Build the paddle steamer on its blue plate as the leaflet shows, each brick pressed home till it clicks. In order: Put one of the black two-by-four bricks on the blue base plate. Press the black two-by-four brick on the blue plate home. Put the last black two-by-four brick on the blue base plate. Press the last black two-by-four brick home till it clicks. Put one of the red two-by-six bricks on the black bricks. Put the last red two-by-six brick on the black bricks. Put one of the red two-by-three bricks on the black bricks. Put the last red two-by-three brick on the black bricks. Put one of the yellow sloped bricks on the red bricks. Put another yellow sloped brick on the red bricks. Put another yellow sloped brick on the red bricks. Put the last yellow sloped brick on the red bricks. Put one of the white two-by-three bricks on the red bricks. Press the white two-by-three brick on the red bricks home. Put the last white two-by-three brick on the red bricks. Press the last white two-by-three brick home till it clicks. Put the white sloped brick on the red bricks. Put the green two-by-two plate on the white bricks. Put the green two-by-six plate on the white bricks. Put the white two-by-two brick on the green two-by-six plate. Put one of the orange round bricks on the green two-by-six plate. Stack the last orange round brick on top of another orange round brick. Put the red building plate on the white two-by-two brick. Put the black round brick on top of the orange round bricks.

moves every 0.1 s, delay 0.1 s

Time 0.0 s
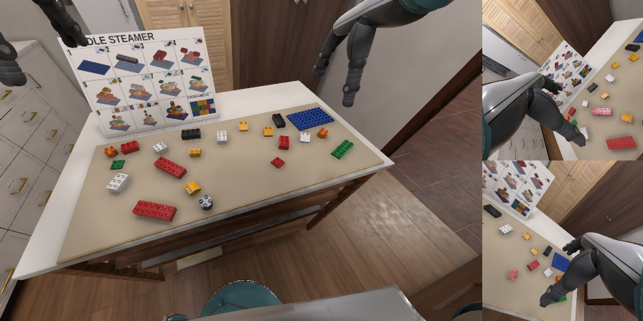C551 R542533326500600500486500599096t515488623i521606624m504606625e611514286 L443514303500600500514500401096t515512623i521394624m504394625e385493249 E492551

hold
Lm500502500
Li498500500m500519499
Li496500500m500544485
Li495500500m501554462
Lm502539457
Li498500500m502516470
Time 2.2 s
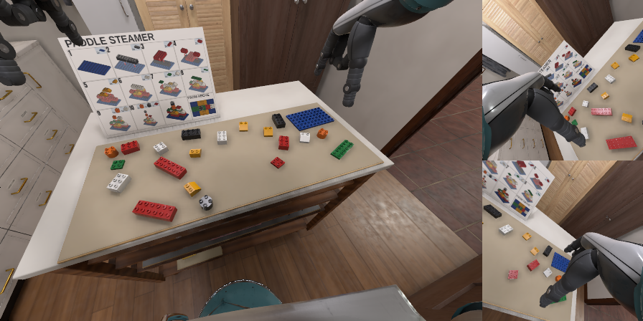C551 R542533326500600500486500599072t515488623i515606624m506544575e610515288 L443513303500600500514500401072t515512623i515394624m506456575e385495252 E492551

R500476499e492494506 L500475499e504493513
R500472499e491488504 L500471499e507489512
R500475500e492488502 L500475500e506488509
R500478501e493488501 L500479501e506488507
R500479501e493488501 L500479501e506489507
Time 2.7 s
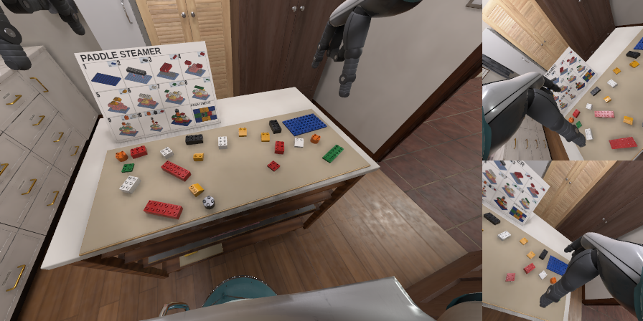C551 R541531332500600501486499599072t515488623i515606624m506544575e605522295 L443512309500600501514501401072t515512623i515394624m506456575e387502263 E492551

R500480501e493490501 L500480501e506490508
R500486501e494492501 L500486502499500500500e505493507
R500494502499500500500e494499502 L500494502e504500508
R499500501e496504503 L500500502e503504507
R499501501
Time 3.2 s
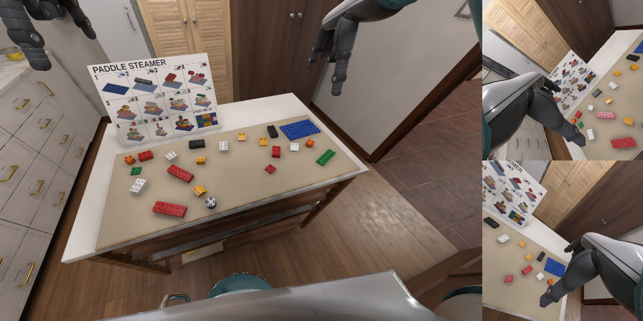C551 R540534336500600500486500599072t515488623i515606624m506544575e602528299 L442514313500600500513500401072t515512623i515394624m506456575e389508270 E492551

R500500500
L500498499
hold
B502496499
B505488497
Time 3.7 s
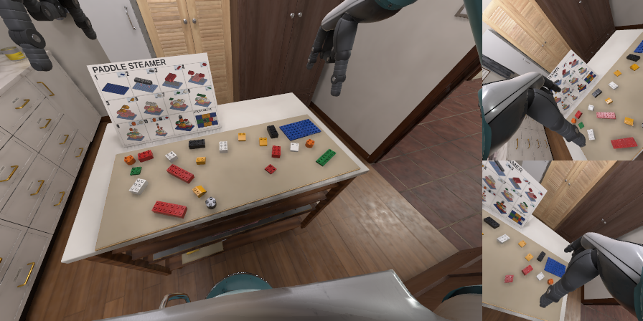C551 R540534336500600500486500599072t515488623i515606624m506544575e602528300 L442514313500600500514500401072t515512623i515394624m506456575e390509270 E493551

B510477495
B514467493
B518459492
B521452490
B523447489
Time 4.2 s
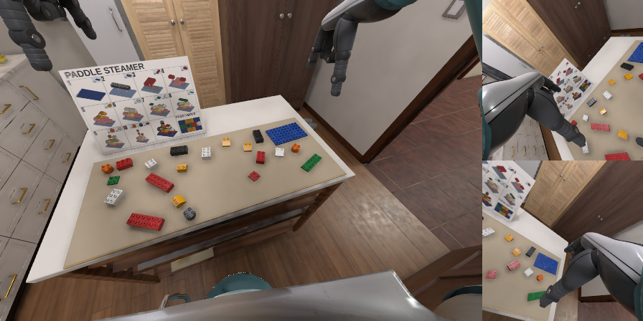C551 R540534336500600500486500599072t515488623i515606624m506544575e599528299 L442514313500600500513500401072t515512623i515394624m506456575e387509268 E493551

B524443488
B525441487
B525441487
B524443488
B523446489
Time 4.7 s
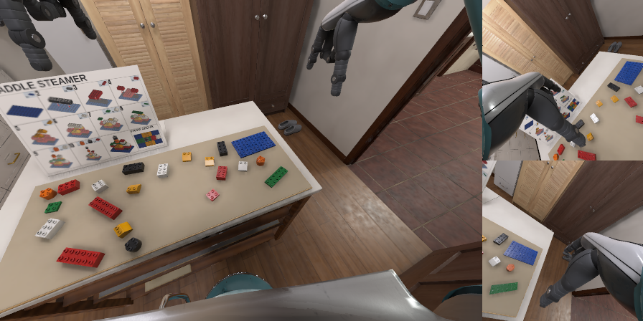C551 R540534336500600500486500599072t515488623i515606624m506544575e602528299 L442514313500600500514500401072t515512623i515394624m506456575e389508270 E492551

B521451489
B519457491
B515465493
B511474494
B507484496
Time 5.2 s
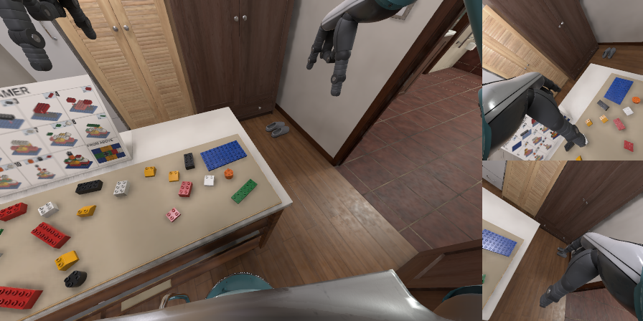C551 R540534336499600500486500599072t515488623i515606624m506544575e600528299 L442514313500600500514500401072t515512623i515394624m506456575e387508269 E492551

hold
hold
hold
hold
hold
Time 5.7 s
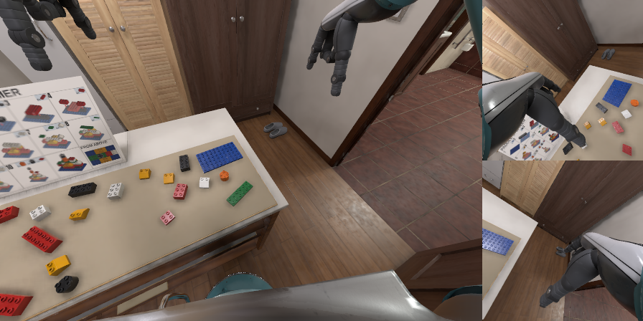C551 R540534336500600500486500599072t515488623i515606624m506544575e602528300 L442514313500600500513500401072t515512623i515394624m506456575e389508270 E493551

hold
hold
E502500
E519498
E548494
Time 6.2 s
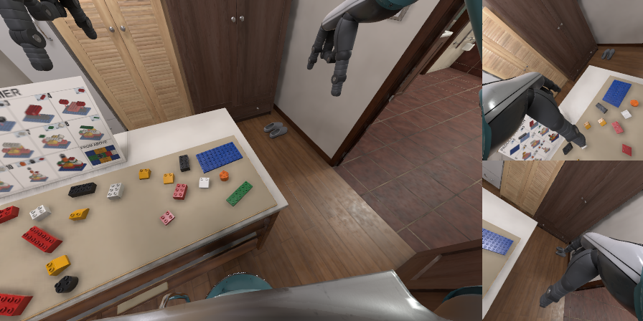C551 R541534335500600500487500599072t515488623i515606624m506544575e602528299 L443514313500600500513500401072t515512623i515394624m506456575e389508271 E493551

E580490
E601488
E604488
E587490
E555493
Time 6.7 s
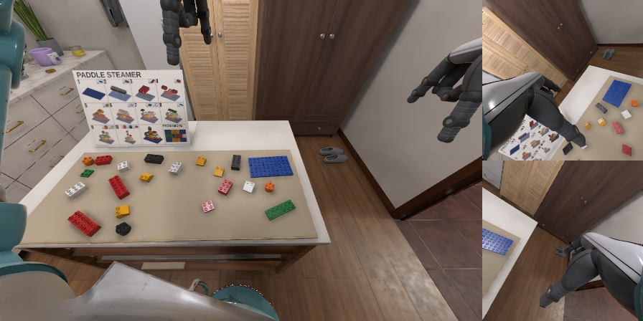C547 R586535302500600500536500593072t515488623i515606624m506544575e623530241 L489515329500600500464500407072t515512623i515394624m506456575e422510318 E521548

hold
hold
hold
hold
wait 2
Rt500503501i500498501 L495506504t500497501i500502501e490501498
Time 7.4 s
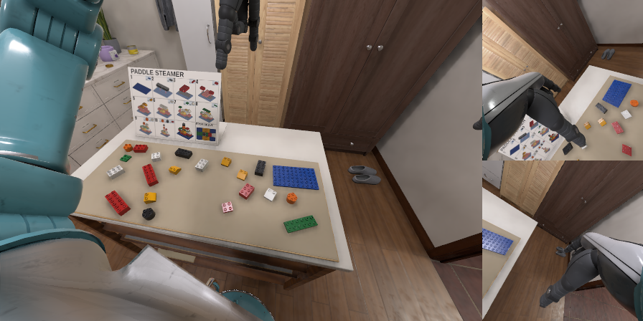C547 R593535293500600500544500590072t515488623i515606624m506544575e623530229 L498515330500600500455500411072t515512623i515394624m506456575e431510324 E527547

Rt500508501i500492501 L488514508500499500500t500492502i500508502e477504496
Rt500511501i500488501 L480525513t500489501i500512501e464507492
Rt500512500i500489500 L475534517500498500500t500489500i500511500e456512489
Rt500511500i500493499 L472540520500498500500t500490500i500507499e457521489
Rt500512500i500492499 L471543520500498500500t500489500i500508500e460526488
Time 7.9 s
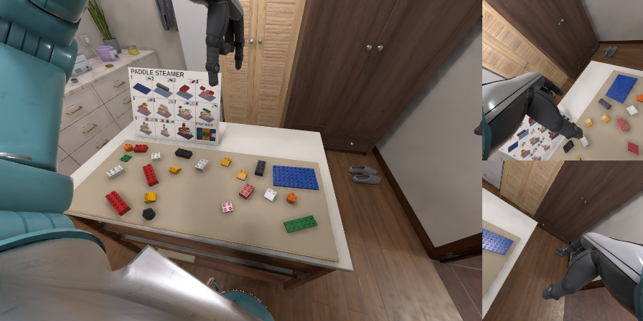C547 R593535293500600500544500590053t515499624i516592626m506544575e623530229 L491526335500600500457500410054t516501625i516408626m506456575e417513321 E527547

Rt500514500i500488500 L470544520500498500500t500488500i500512500
Rt500511500i500488500 L470544521500498500500t500489500i500511500
Rt500508500i500492500m500500499 L470544521500498500500t500498500i500501500
Rt500499500i500499500 L470544520500498500500t501486498i501513498m500500498
Rt500498500i500499500 L471543520500498500500t500499500i500503500m500500499
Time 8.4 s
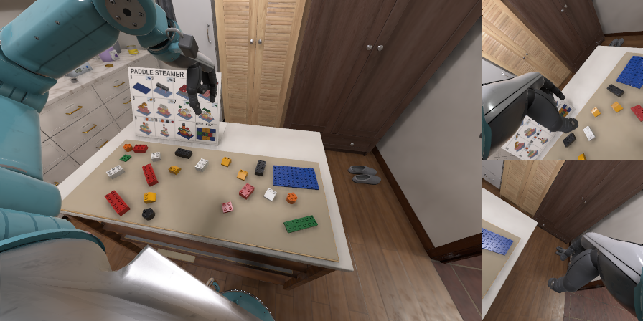C547 R592535293500600500544500590028t515517624i516577625m506544574e623530229 L473551347500600500461500408033t515486625i516420626m506456575e394530310 E527547

Rt501511498i501486498m500500498 L471544520500498500500
Rt500502500i500499500m500500501 L471544521501498500500t499502500m500500501
Rm500500501 L470544521501497500500
L470543520t500499500
L470543520500498500500
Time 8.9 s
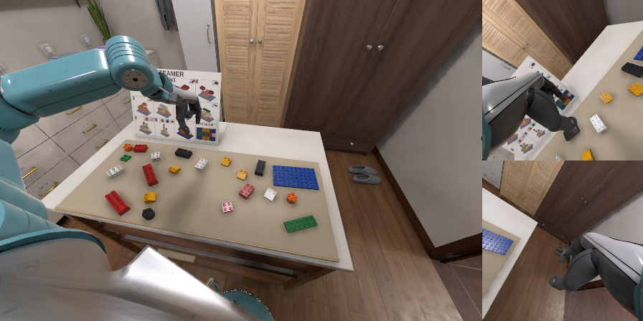C547 R592535293500600500544500590024t515519624i516574625m506544574e623530229 L459573357500600500464500407028t515482624i516424626m506456574e385535301 E527547

L470544521500498500500
L471544520500498500500
L473542518501498500500
L476540517501498500500
L482533512
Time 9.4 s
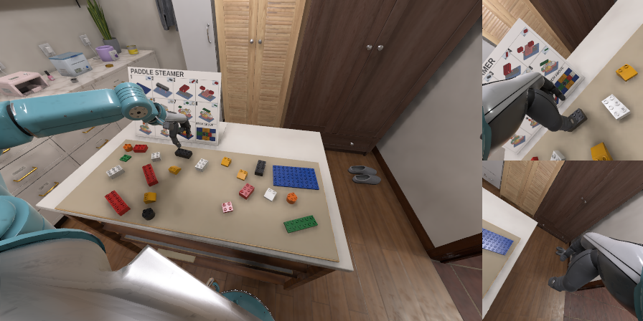C547 R592535293500600500544500590027t515518624i516576625m506544574e623530229 L442599368500600500468500405028t515483624i516424626m506456574e382538296 E527547

L490525507500499500500
L496513503
hold
hold
hold
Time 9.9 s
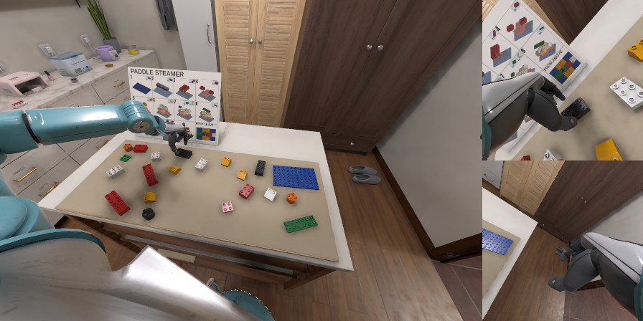C547 R592535293500600500544500590027t515518624i516576625m506544574e623530229 L438607371500600500469500405028t515483624i516424626m506456574e382539297 E527547

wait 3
L501508500
L501516500t500497500i500503500
L500516500t500495500i500506500
L500512499t500495500
L500506499t500496500i500506500
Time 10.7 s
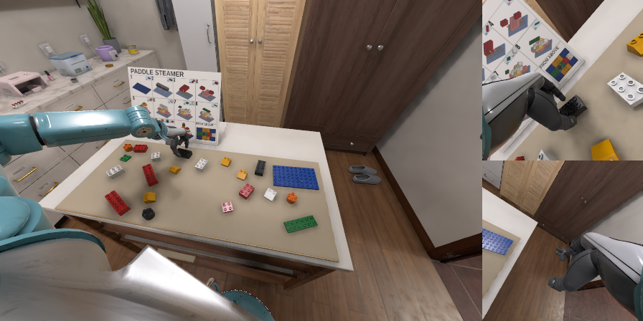C547 R592535293500600500544500590027t515518624i516576625m506544574e623530229 L438612371500600500469500405024t515480624i516427626m506456574e383540298 E527547

L500502500t500496500i500506500
Lt500496500i500506500
Lt499500500i500502500
Lt500492498i500509497m500500499
L501499500500499500500t501484496i502517495m500500497
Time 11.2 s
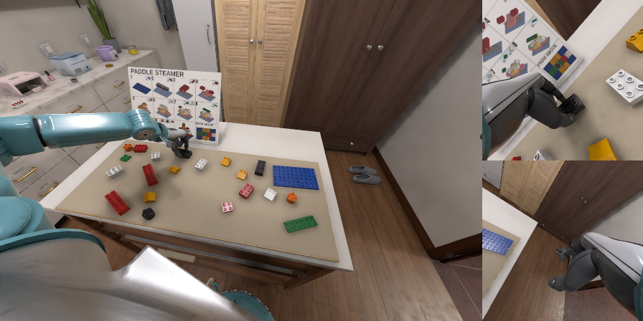C547 R592535293500600500544500590027t515518624i516576625m506544574e623530229 L438614371500600500469500405017t515477625i516432626m506456574e383541298 E527547

L503490499t502477493i503522492
L509480497i503521493m500500497
L526479493500499500500t502477493i503522492m500500497
L543483488500497500500m500500497
L554490485500497500500m500500497e521504525
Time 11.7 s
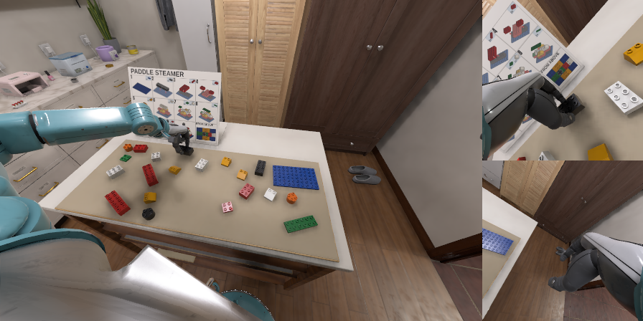C547 R593535293500600500544500590027t515518624i516576625m506544574e623530229 L446607369500600500471500404015t515475624i515434625m506456570e385541301 E527547

L558495485500497500500
L559497484500497500500m500500497
L559499483500497500500
L559499484500497500500m500500497
L559499484500496500500e549508530
